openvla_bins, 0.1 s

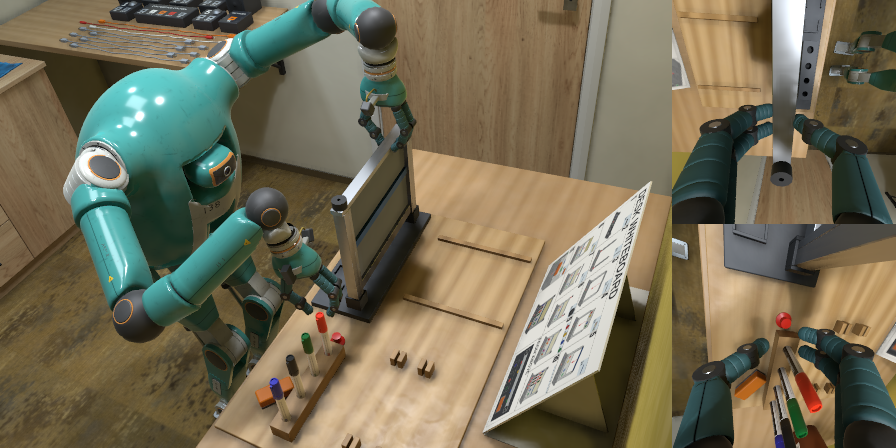R -31 155 1172, 36 77 53, 90 -14 -41, 32, tips 0 -25 145, 12 24 146, -12 24 146. L 104 -165 1237, 15 74 65, -87 -22 45, 17, tips 0 17 144, 12 -17 145, -12 -17 145. Base. Camera 980, -14 -75 -65

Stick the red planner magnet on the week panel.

130 134 132 128 128 130 63 128 128 128 128 128 128 128 128 128 128 128 128 128 128 128 5 128 128 128 128 128 128 128 128 128 128 128 128
